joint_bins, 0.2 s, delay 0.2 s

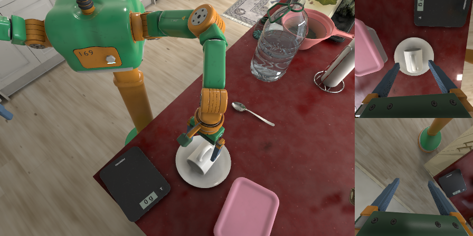R joints 149 47 -129 85 -54 103 -151, 347 -252 299, 0 0 -100, 0 100 0, 80. L joints -50 135 32 72 -52 72 -39, 423 308 161, 6 -5 -100, -72 -70 -1, 80. Torso joints 881. Camera 662 242 755, -51 0 -86, 6 100 -4

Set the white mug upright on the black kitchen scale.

128 128 128 128 128 128 128 255 125 126 128 129 128 123 129 134 128
